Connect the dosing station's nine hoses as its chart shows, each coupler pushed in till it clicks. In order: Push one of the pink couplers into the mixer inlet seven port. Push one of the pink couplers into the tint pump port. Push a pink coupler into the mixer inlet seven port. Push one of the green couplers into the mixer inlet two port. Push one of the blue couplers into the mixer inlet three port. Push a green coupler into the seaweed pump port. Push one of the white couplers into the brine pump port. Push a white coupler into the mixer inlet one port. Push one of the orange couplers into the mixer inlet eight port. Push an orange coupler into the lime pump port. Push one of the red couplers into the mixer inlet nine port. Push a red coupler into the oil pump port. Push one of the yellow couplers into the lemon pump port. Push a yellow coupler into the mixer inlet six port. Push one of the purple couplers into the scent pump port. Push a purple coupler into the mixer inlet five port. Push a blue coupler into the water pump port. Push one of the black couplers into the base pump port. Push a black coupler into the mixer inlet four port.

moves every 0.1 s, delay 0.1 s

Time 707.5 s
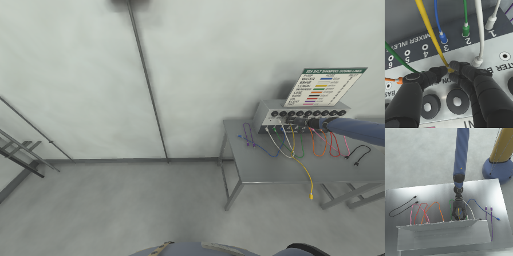C543 R709677456503561580406474524002t500485676i515510678m485511677e682568295

R498499498t500496500i500504500m500504500
R498498496t500495500i500507500m500505500
R499497493t500489500i500514500m500510500
R499495489t500489500i500511500m500510500
R499493484t500494501m500508501
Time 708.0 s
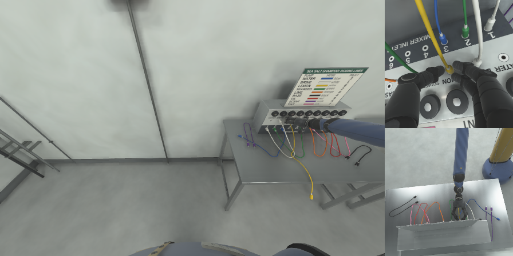C543 R708677453504560580406474524020t500477676i515520678m485519677e682567292

R499491479500501500500t500499501
R499484472498505500500e510490479
R497478467496510499500t500501500e511483476
R496483465494514498500e509488477
R495494465492516498500e505495486
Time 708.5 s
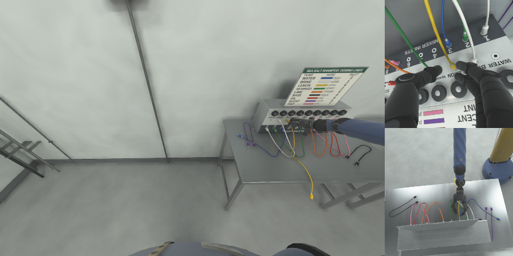C543 R708670438515564575410477538028t500473677i515525678m485524678e689560277

R495503465492517499500e502498494
R495506466492517499500e501497498
R495508466492517499500e500498502
R495509465492517500500
R495509464492518501500
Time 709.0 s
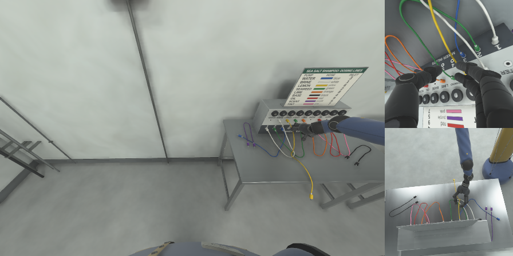C543 R706673421535572560424484563028t500474677i515525678m485524678e691558272

R495509462491518501500
R495509461491518501500
R495511461492517501500
R496512460492518502500e494500517
R496511459492518502500
